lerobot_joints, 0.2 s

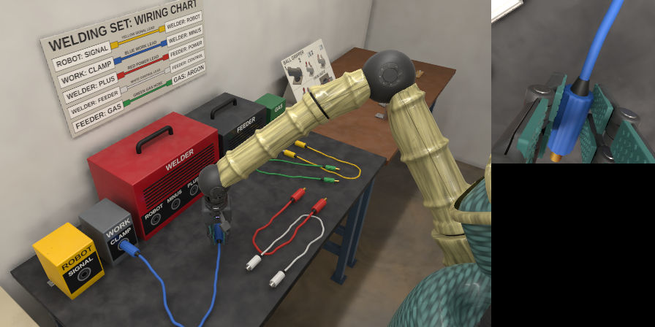R joints 142 9 35 104 -43 -53 97, 713 -20 82, 7 -8 -99, 70 71 -1, 25. Torso joints 469. Base. Camera 147 524 932, 52 -61 -60, -76 -64 0
{"j1.pos": 141.7, "j2.pos": 8.9, "j3.pos": 34.8, "j4.pos": 104.1, "j5.pos": -42.9, "j6.pos": -52.9, "j7.pos": 97.3, "grip.pos": 23, "t1.pos": 469.3, "forward.pos": 0.0, "left.pos": 0.0, "turn_left.pos": 0.0}

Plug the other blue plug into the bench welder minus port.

{"j1.pos": 139.6, "j2.pos": 10.8, "j3.pos": 36.0, "j4.pos": 101.4, "j5.pos": -45.3, "j6.pos": -54.4, "j7.pos": 87.9, "grip.pos": 0, "t1.pos": 469.4, "forward.pos": -0.1, "left.pos": 0.0, "turn_left.pos": 0.0}
